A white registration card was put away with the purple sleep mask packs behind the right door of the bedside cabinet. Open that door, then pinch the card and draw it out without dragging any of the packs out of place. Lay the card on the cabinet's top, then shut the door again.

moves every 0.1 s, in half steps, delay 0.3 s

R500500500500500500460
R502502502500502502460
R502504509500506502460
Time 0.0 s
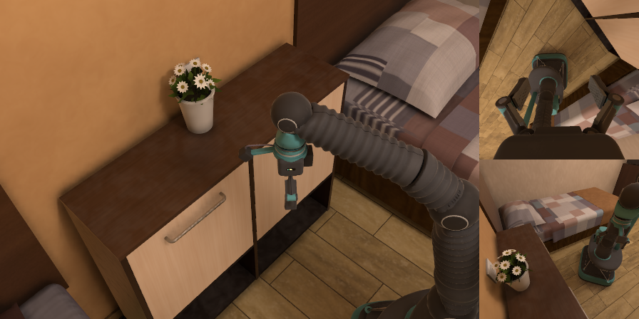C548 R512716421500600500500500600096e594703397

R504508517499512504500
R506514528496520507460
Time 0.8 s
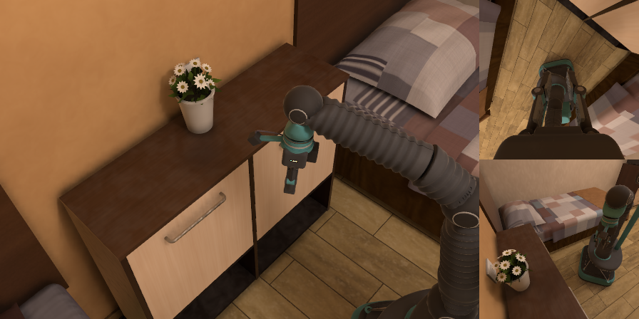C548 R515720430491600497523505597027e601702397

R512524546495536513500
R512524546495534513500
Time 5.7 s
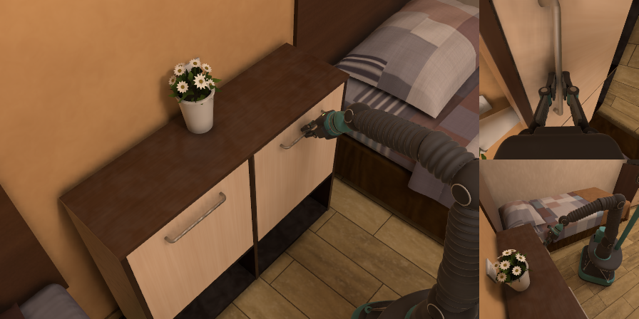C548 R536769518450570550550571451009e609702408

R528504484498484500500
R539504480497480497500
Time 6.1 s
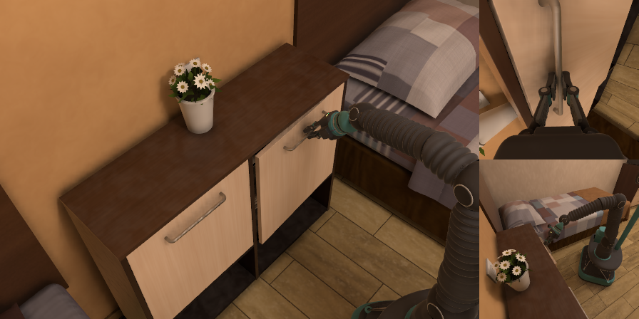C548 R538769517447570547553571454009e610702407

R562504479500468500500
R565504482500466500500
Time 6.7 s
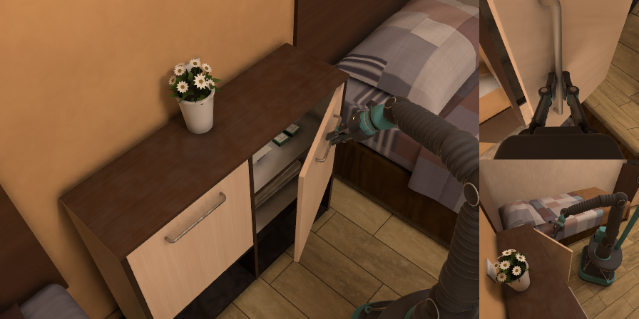C548 R556769509433571524566571475009e615701404

R571502505500464498500
R569502511500464500500
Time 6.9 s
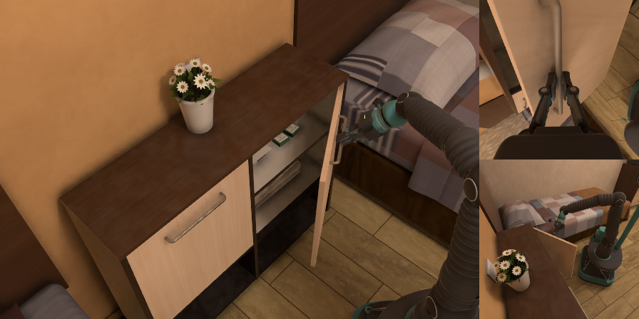C548 R563769508431571515569571484009e616701406

R568502515502466500500
R567502521502466500500
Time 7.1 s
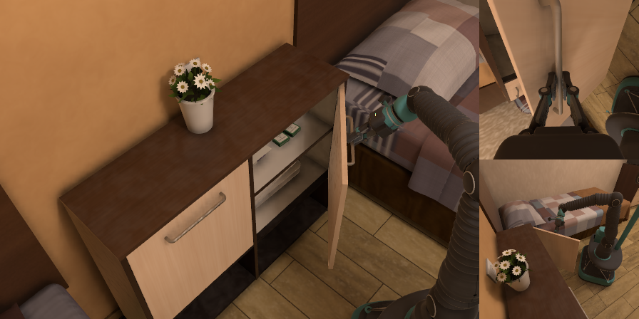C548 R570769508429571505570571494009e617702410

R566502525502464498500
R565502531502464498500
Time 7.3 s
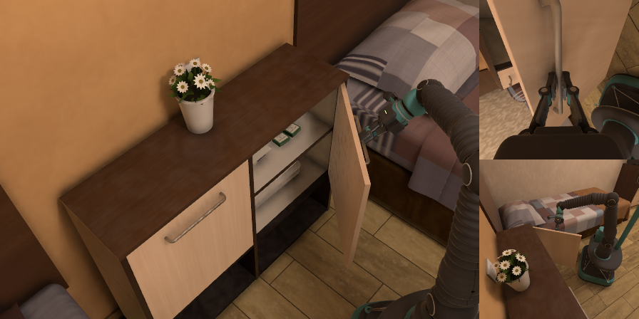C548 R578769508429571495570571504009e618703416

R562502536502464500500
R559502540502466500500
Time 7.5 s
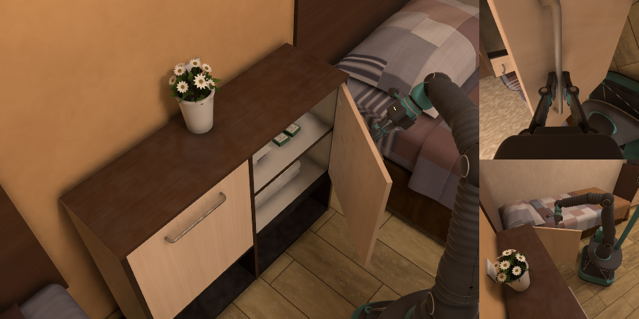C548 R585769510431570485569571514009e620705423

R551502538502470500500
R542504534502474500500
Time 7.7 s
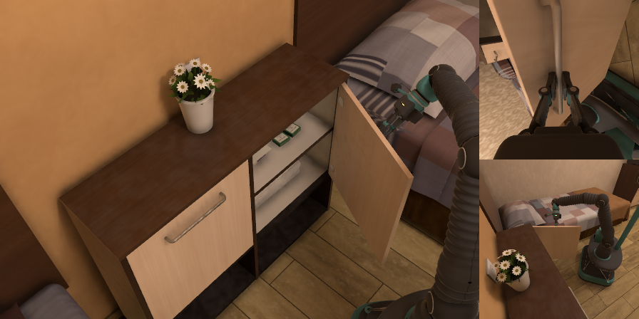C548 R592769513434571475567571524009e622708431

R529504527502482500500
R517504518502490500500
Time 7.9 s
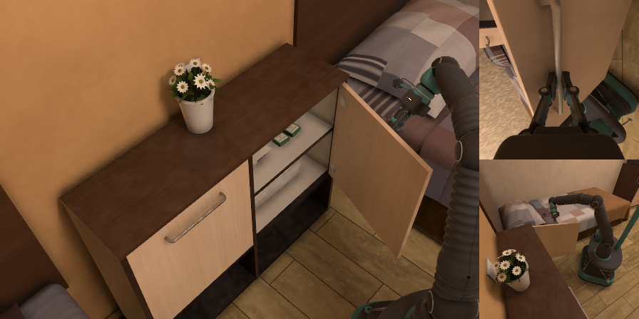C548 R599769517438571466563571533009e624713440

R506504510
R501504504
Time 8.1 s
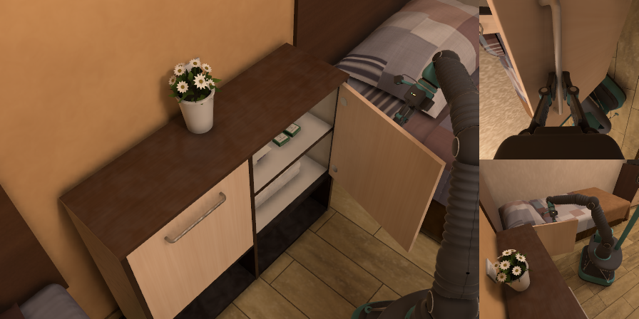C548 R603769520441571461559571538009e625717446

hold
hold
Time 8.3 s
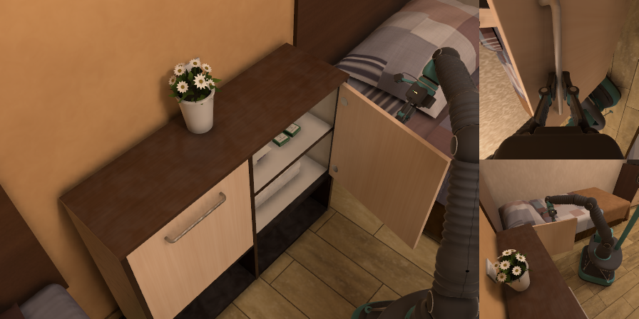C548 R605769521443571459558571540009e626719450

R500500500500500500500
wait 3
R500500500500500500516
hold
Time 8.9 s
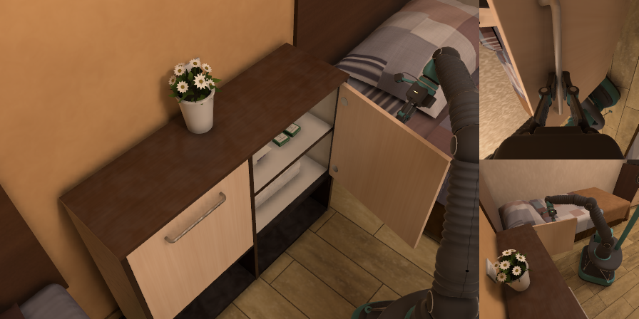C548 R605769521443571459558571541009e626719450

hold
hold
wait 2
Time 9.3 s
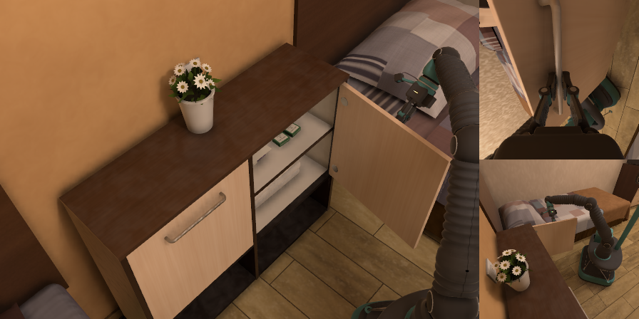C548 R605769521443571459558571541009e626719450

R500498502
R503496505502502500500
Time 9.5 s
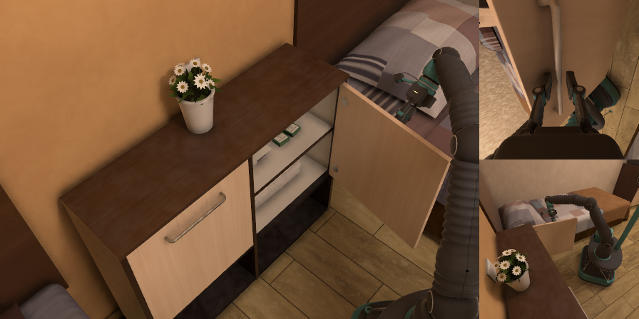C548 R605769522443571459558571541025e626719450

R510488508502504500500
R516472512507508497500
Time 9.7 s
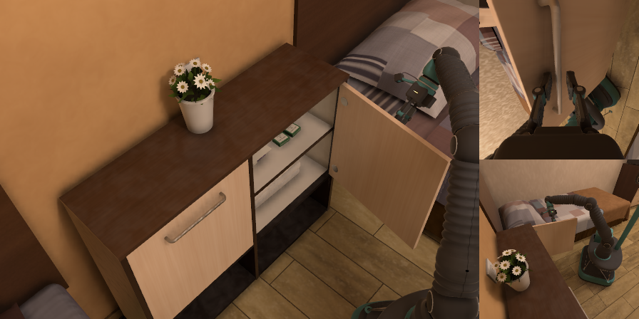C548 R605769522443571459558571541025e626719450

R517458516511514494500
R513444513514520493500
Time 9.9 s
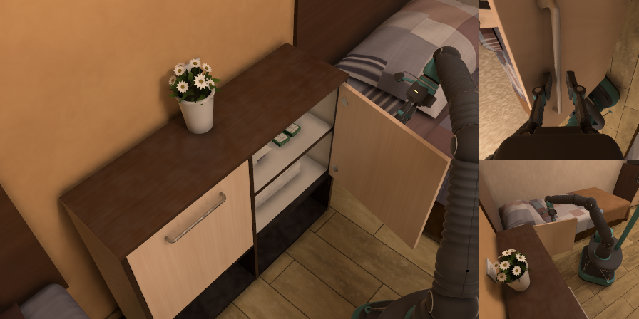C548 R605769522442571460558571541025e626719450

R504440511516526491500
R490442506519530490500
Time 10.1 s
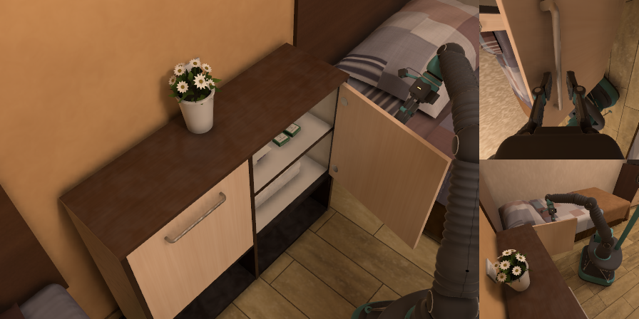C548 R607765524442573464561569540025e627719450

R481448502519532488500
R470456497517532489500
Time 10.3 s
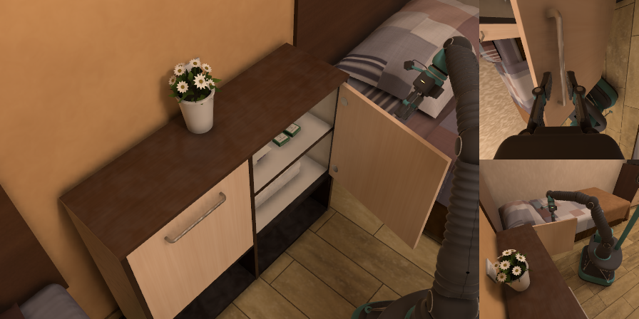C548 R608759525441576472566565539025e627717447

R460462495514534491500
R452470494514536491500
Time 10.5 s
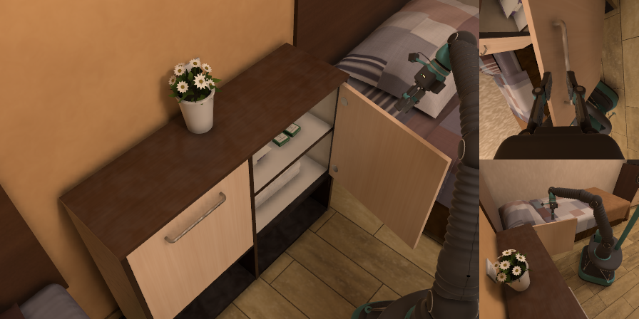C548 R607753526442580484572559535025e626714441

R443476490516536493500
R436484486515536495500
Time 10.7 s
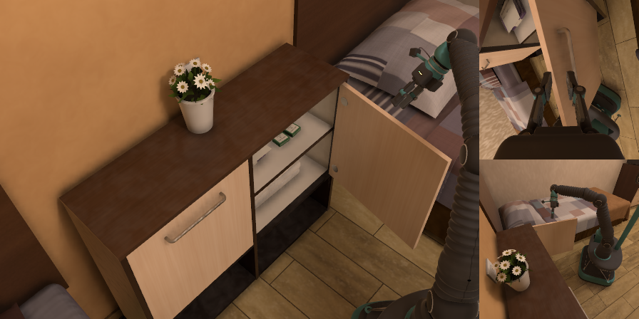C548 R603749526444583496578555529025e624710434

R428494482513536497500
R420504480512536501500
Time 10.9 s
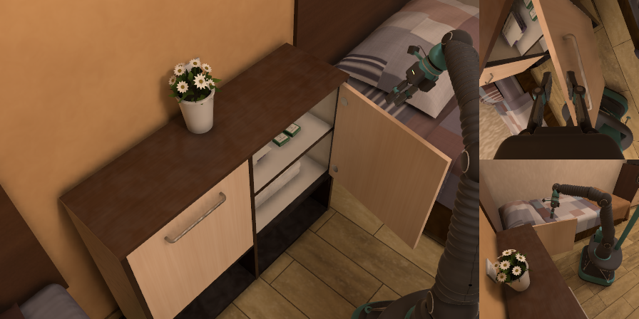C548 R598746525447584508584551521025e622707427

R413514477514536503500
R410524472513536505500
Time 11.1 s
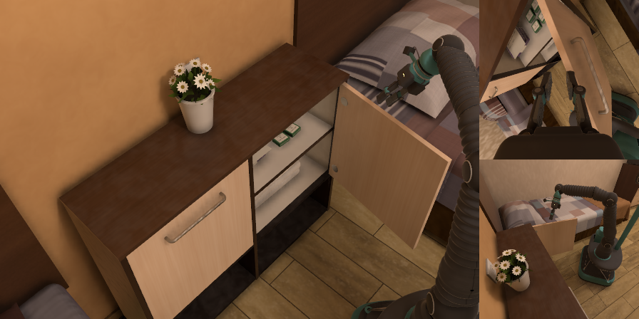C548 R591745523450585519587548512025e619704418

R406532469512534509500
R406542469513532513500
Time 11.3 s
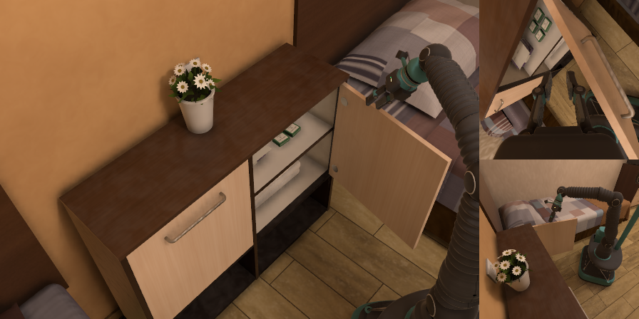C548 R582746521453583529587548503025e617702410

R406550469513530515500
R408554470512528519500
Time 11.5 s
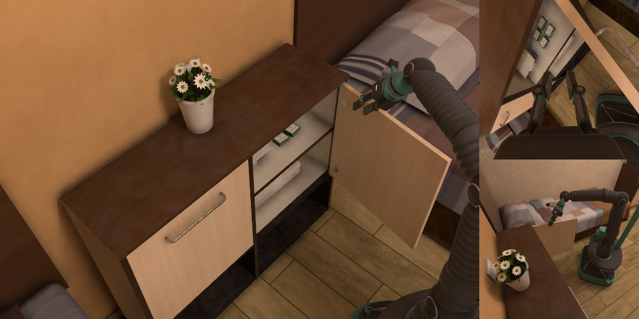C548 R572748518456581539586550494025e616701402

R410558472513524523500
R413560475512522527500
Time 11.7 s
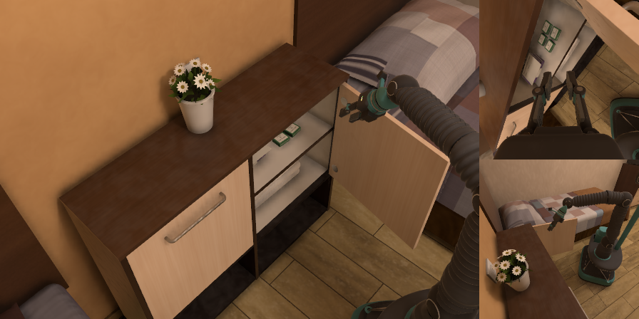C548 R562753515457577548583555486025e616700397

R415562477512518529500
R414564479509514533500
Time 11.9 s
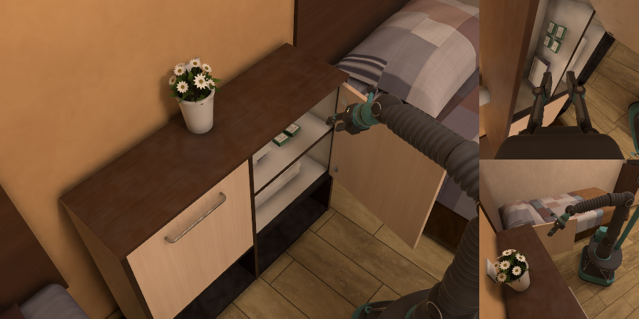C548 R553759512457571556577561481025e617700394

R422560481509512533500
R436550484506508528500
